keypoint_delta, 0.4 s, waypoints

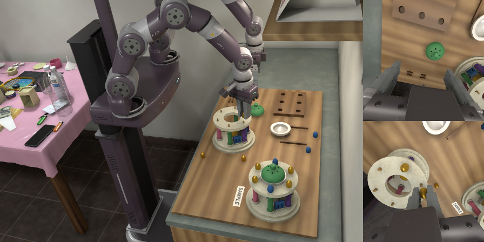R 122 775 1073, -1 100 0, 71 0 -70, 16. L 206 773 1331, 0 100 0, -25 0 -97, 94. Base. Camera 944, -8 58 81, 99 14 0

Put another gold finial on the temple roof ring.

R496512504502501495494501504 L501500500 B500500500
